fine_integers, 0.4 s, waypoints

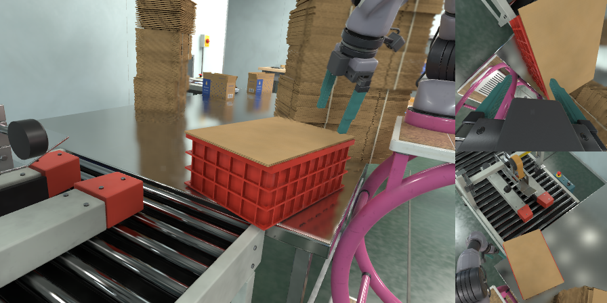R 450 303 274, 21 -32 -92, 68 -63 37, 80. Camera 333 959 393, 45 -83 -33, -86 -50 8
44959,30330,27449,25323,10849,941,8000

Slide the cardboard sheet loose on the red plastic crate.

49459,21613,23719,21229,14776,1269,8000
